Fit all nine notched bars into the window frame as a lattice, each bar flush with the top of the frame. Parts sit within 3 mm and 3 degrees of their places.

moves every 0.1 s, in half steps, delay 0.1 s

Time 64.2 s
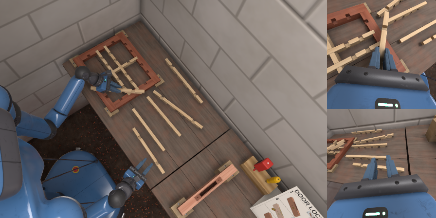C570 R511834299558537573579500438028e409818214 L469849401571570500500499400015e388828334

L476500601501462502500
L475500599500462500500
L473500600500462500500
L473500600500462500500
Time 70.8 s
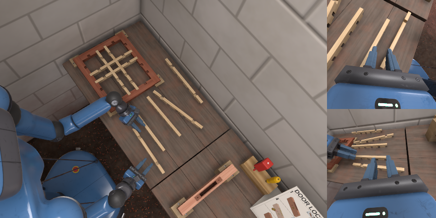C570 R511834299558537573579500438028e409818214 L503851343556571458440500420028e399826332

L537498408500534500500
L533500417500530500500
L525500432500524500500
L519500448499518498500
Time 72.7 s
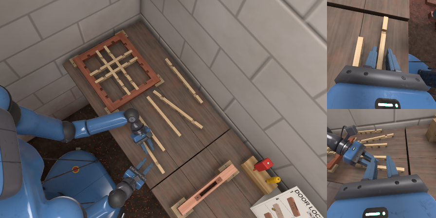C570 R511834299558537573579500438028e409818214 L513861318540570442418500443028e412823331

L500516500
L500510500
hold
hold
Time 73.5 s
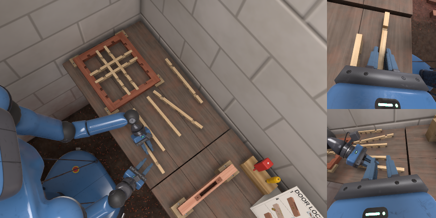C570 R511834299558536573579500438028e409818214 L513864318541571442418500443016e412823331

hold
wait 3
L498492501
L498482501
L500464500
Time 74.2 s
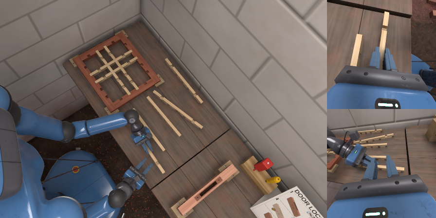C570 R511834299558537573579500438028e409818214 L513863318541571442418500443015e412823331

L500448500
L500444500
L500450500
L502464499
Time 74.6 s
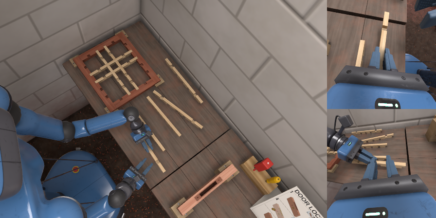C570 R511834299558536573579500438028e409818214 L513853318541571442418501443015e412823331

L502478499
L500490500
L500496500
hold
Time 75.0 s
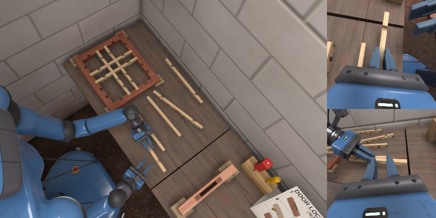C570 R511834299558537573579500438028e409818214 L513849318541571442418500443015e413822331

hold
B501499503
B502496513
B504492527
B507487541
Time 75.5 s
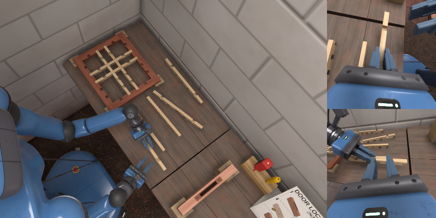C570 R511833302556536575580499440028e411818214 L512848320542571443420501440015e413822331

B510484553
B511482562
B512480568
B513479571
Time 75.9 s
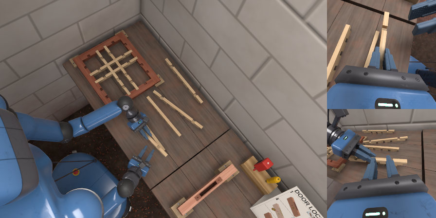C570 R512834317542536583589500455028e426818214 L510849336551571451431500428015e410822330

B513479572
B512480569
B511482563
B510484555
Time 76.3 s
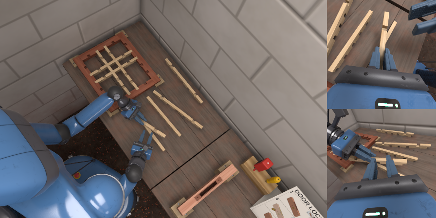C570 R509834337523537590597500475028e447818218 L503849355560571463448500415015e406822328

B508487544
B505491531
B503495517
hold
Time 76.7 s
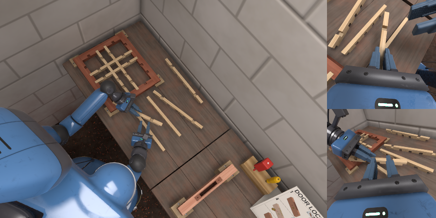C570 R505834348512537592599500487028e460818223 L497849365564571471459500409015e404822326

hold
hold
hold
hold
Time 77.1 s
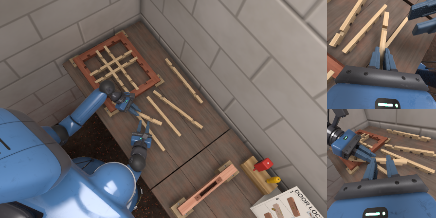C570 R505834348512536592599500487028e461818223 L497848365565571471459500409015e404822326

L499500507500496500500
L496500515500492500500
L489498532500484500500
L483498551500474500500
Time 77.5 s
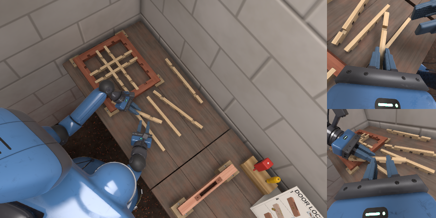C570 R505834349512537592599500487028e461818223 L496849368566571474463500407015e404822326

L479500562500468500500
L477500567500466500500
L475500568500466500500
L474500570500466500500
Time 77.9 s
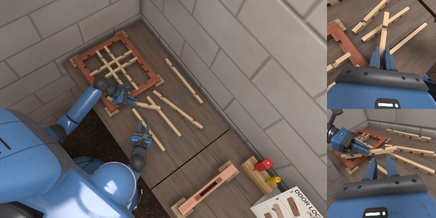C570 R505834349512537592599500487028e461818224 L492849382570571490486500401015e401823327

L474500570500464500500
L473500569500464500500
L472500570500464500500
L473500571500464500500
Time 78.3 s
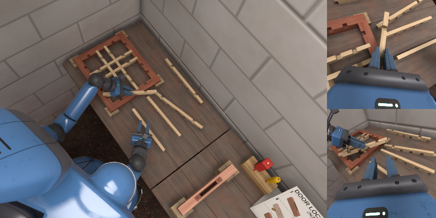C570 R505834349512537592599500487028e461818224 L486849397570571509513500401015e400823328

L472500570501466502500
L470498570501466502500
L470498570502464499500
L472500570502464499500
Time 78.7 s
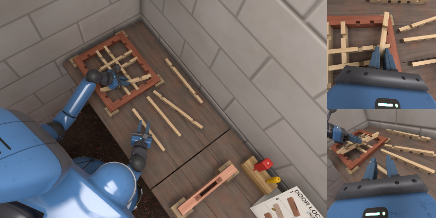C570 R505834349512537592599500487028e461818224 L480849413565571527539500408015e399822330

L473504562500468500500
L475508554500474500500
L484522535500482500500
L492534515501490502500
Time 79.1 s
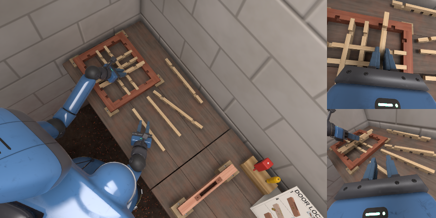C570 R505834349512537592599500487028e461818223 L474850426558571541558499419015e400821334

L497532504
L500520500
L499510498
hold
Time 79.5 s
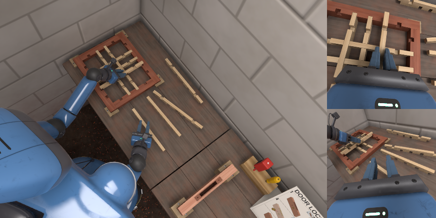C570 R505834349512537592599500487028e461818223 L474856427556571543560500420015e400821334

hold
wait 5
L502502499
L502506499
L500510500
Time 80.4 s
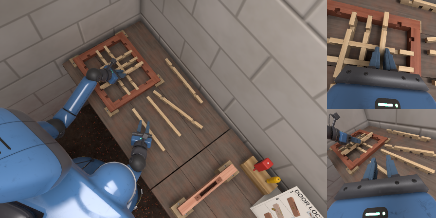C570 R505834349512537592599500487028e461818224 L474857427556571543560500420015e400821333

L500510500
L500510500
L500510500
L500510500
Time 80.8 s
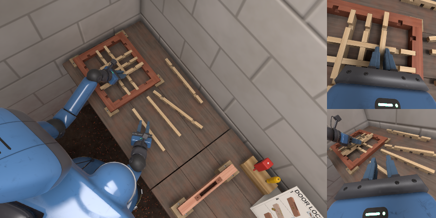C570 R505834349512537592599500487028e461818224 L474859427556571543560500420015e400821333

L499512498
L499512498
L499514498
L499518498498500501500
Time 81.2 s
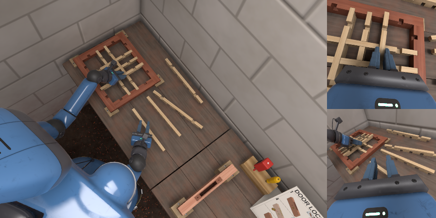C570 R505834348512536592599500487028e461817224 L474861427557570543560500420015e400821333

L500516500
hold
L500500500
hold
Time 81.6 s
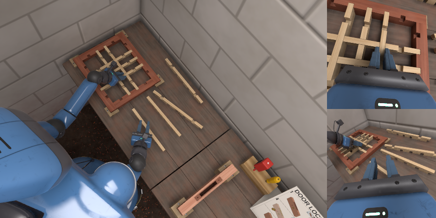C570 R505834349512537592599500487028e461818224 L474864427556571542560500420015e399821333

hold
L500498500500500500513
hold
hold
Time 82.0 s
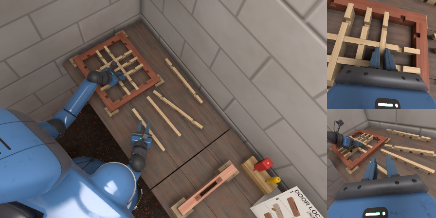C570 R505834349512537592599500487028e461818223 L474864427556571542560500420015e400821333

hold
L500500500
hold
hold
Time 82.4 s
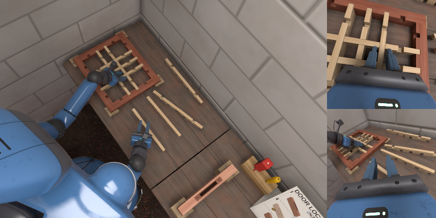C570 R505834349512536592599500487028e461818223 L474863427556571542560500420028e400821333

hold
R502502508498496501500 L500486500
R504506518496492500500 L500470500
R509510531494484501500 L498444496
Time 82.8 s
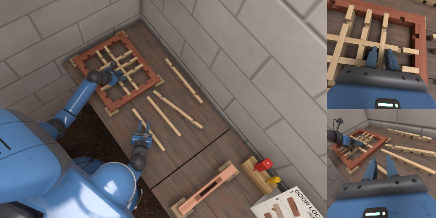C570 R505834350510537592599500489028e461818225 L473862427556571542560500420028e400821333

R513514545491476500500 L491426491501498497500
R517516556489472501500 L468432471505494493500
R516518561488468499500 L444450449508492489500
R518516560488468499500 L430466434512490488500
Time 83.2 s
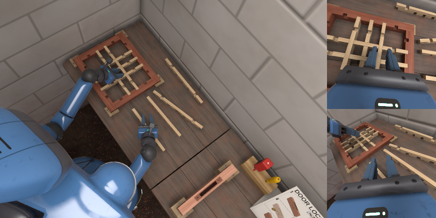C570 R508838361493544590600500508028e466825240 L469848422557568546563500422028e397823329

R521516557486468498500 L425474430512488488500
R527518551485468496500 L423478429511486486500
R534520546487468495500 L424480430513486485500
R540520541489468496500 L424480430514486487500
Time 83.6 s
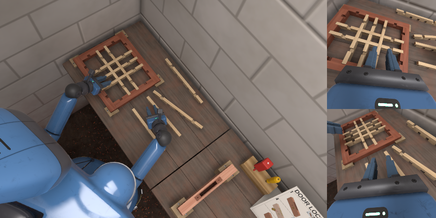C570 R514842373473553580595500532028e480829261 L452842407559557557570500428028e384828308

R546518535488468495500 L425480430514488487500
R552518528488468493500 L424480430514488488500
R558518523488468493500 L424480430514488488500
R561518519489468492500 L432482438513488489500
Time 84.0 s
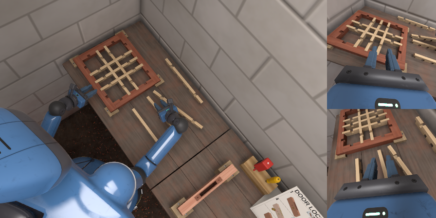C570 R524846380457561567584500555028e496826279 L435837392558546568576500435028e373826283

R564518518489468492500 L441484449512490492500
R561516515490472494500 L460490464508492494500
R554514511492476493500 L476494478505494496500
R542512508494480492500 L489498492
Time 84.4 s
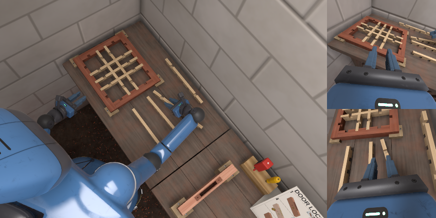C570 R538850383446567551569500572028e512816295 L424834382555537575580500440028e369819263

R533510508495484494500
R520510504498490496500
R510510502499496498500 L499500498
R504508498
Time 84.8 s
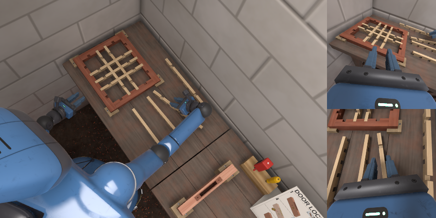C570 R544852385443570543561500579028e521809302 L424834381555536575581500441028e369818261

hold
R500500500
hold
hold
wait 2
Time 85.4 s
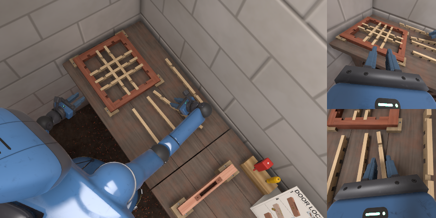C570 R544853385444571543561500579028e521808303 L423834381555537575581500441028e369817260

R499512498
R499526498
R500536500
R500536500
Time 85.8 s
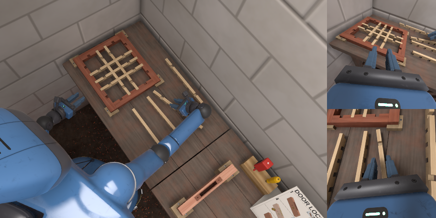C570 R544857385444571543561500579028e521809303 L423834381555537575581500441028e369817260

R500532500
R500526500
R500518500
R499510498
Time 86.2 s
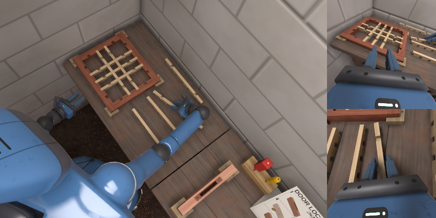C570 R544863385443570543561500580028e522808303 L424834381555537575581500441028e369817260

hold
hold
R500500500500500500472
hold
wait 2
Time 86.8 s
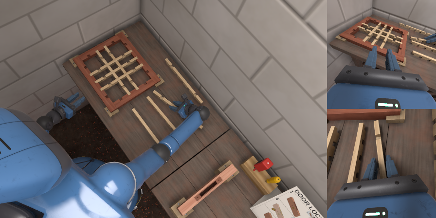C570 R544864385444571543561500579028e522807303 L423834381555537575581500441028e369817260

hold
hold
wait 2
R500488500
R500472500
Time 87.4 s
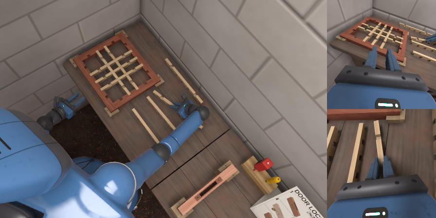C570 R544864385444570543561500579015e522807303 L424834381555537575581500441028e369817260

R497448499
R489430501500502500500
R460438504500510500500
R427458507500516500500
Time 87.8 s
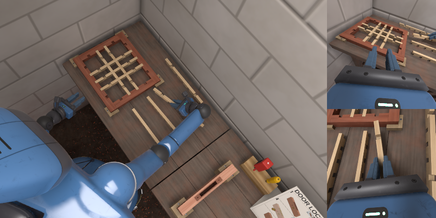C570 R543854385444571543561500579015e520809302 L424834381555537575581500441028e369817260

R409480509501520502500
R402492510501522502500
R401498511501522502500
R401500511500522500500
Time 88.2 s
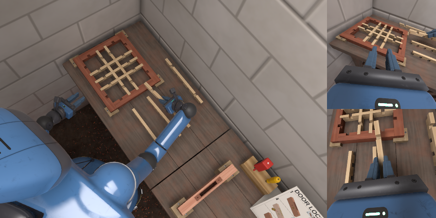C570 R525848387451571551573500569015e506819294 L423834381555537575581500441028e369817260

R402500508500522500500
R403500507500522500500
R404500509501522502500
R406500508501522502500
